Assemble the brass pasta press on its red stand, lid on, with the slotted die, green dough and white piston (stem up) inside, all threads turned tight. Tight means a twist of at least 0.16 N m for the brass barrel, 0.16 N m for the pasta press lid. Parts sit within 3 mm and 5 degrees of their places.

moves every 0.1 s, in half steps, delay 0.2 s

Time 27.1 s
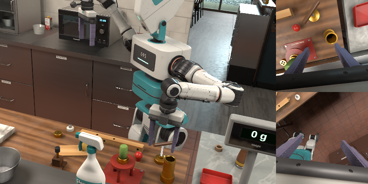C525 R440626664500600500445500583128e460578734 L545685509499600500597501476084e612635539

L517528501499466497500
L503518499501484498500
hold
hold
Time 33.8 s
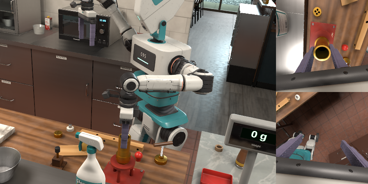C525 R439626664500600500445500583128e460578734 L502681508500600500502500600049e574617530

hold
L502496501500546500500
L502498501500592500500e500500500
L502498501500606500500
L500498500500608500500
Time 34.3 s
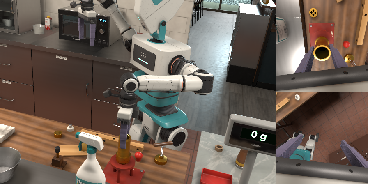C525 R439626664500600500445500583128e460578734 L502681508500600500545500589049e574617530

L500498500500608500500
L500498500500608500500
L501498498500608500500e502498501
L501498498500608500500
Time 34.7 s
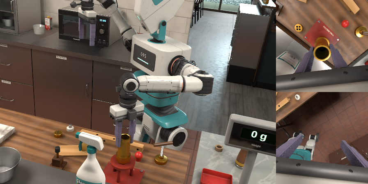C525 R439626664500600500445500583128e460578734 L502682509500600500593500538049e574619530

L500498500500608500500
L500498500500608500500
L498498499500610500500
L498498499500610500500e500500500
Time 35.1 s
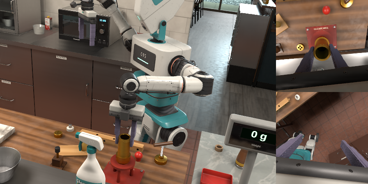C525 R439626664500600500445500583128e460578734 L502682508500600500586500448049e574619530

L498498499500608500500
L498498499500608500500
L498498499500608500500
L498498499500608500500e502500501
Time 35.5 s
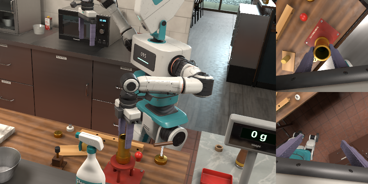C525 R440626664500600500445500583128e460578734 L502682508500600500530500405049e574620529

L497498501500608500500
L497498501500608500500
L497498501500610500500
L499498502500610500500e500500500
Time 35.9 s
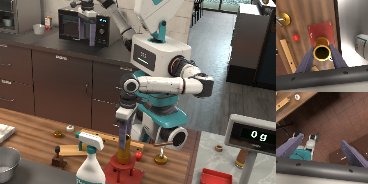C525 R439626664500600500445500583128e460578734 L502682508500600500450500413049e574621529

L499498502500608500500
L499498502500608500500
L499498502500608500500
L499498502500608500500e500500500
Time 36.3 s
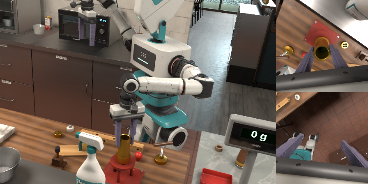C525 R439626664500600500445500583128e460578734 L502682508500600500401500488049e574622529

L499498502500608500500
L499498502500610500500
L499498502500610500500
L501502503500600500513e500498500
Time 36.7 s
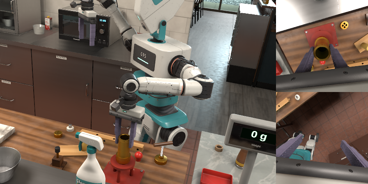C525 R439626664500600500445500583128e460578734 L502682508500600500418500557049e574622529

L502502501500562500500
L502500501500516500500
L502500501500458500500
L500500500500412500500
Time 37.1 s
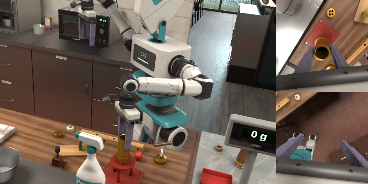C525 R439626664500600500445500583128e460578734 L502682508500600500453500588062e574622529

L500502500500394500500
L501502498500392500500
L501500498500392500500e497492501
L500500500500392500500
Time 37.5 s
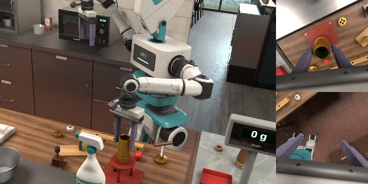C525 R439626664500600500445500583128e460578734 L502682508500600500403500524062e574622529

L499498502500392500500
L500500500500392500500
L500500500500392500500
L500500500500390500500e504494502
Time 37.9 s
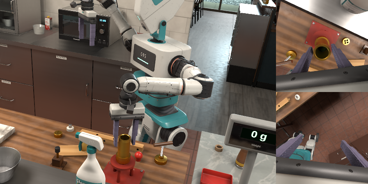C525 R439626664500600500445500583128e460578734 L502682508500600500411500454062e574621529

L500500500500390500500
L500500500499392502500
L500500500500392500500
L500500500500392500500e499492502
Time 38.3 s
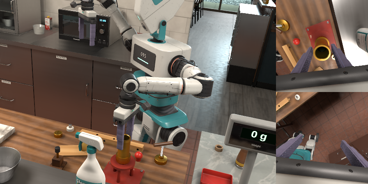C525 R439626664500600500445500583128e460578734 L502682508500600500474500403062e574621529

L500500500500392500500
L500500500500392500500
L500500500500392500500
L500500500500392500500
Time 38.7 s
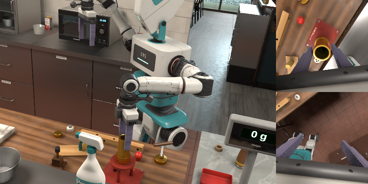C525 R439626664500600500445500583128e460578734 L502682508500600500562500421062e574620529

L500500500500392500500e504494502
L500500500500392500500
L499500502500392500500
L499500502500392500500
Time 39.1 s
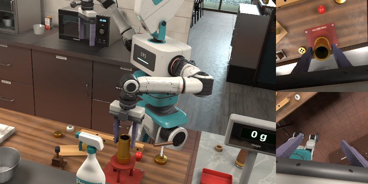C525 R439626664500600500445500583128e460578734 L502682508500600500600500492062e574619530

L500500500500390500500e501490503
L501500498500390500500
L500498500498392499500
L500500500500392500500
